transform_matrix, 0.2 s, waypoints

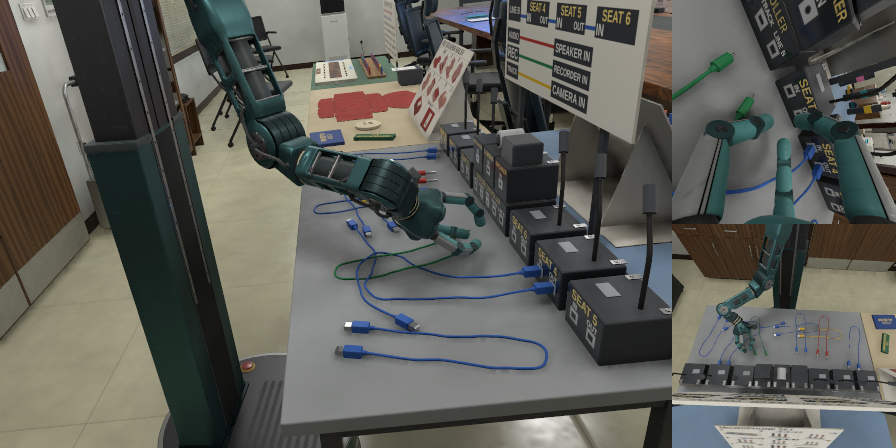R 541 -135 65, 79 30 -53, 55 -72 43, 29, tips 0 -23 152, 20 11 152, -20 11 152. Base. Camera 430 -1004 508, -14 89 -43, 99 11 -10
matrix: 0.248 0.554 0.795 0.541 0.629 -0.716 0.303 -0.135 0.737 0.425 -0.526 0.065; gripper: 0.029; thumb: 0.000 -0.023 0.152; index: 0.020 0.011 0.152; middle: -0.020 0.011 0.152
base: 0.000 0.000 0.000

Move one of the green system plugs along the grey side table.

matrix: 0.247 0.552 0.796 0.541 0.629 -0.716 0.302 -0.136 0.737 0.426 -0.524 0.065; thumb: 0.000 -0.022 0.152; index: 0.019 0.011 0.152
base: -0.047 -0.002 0.084
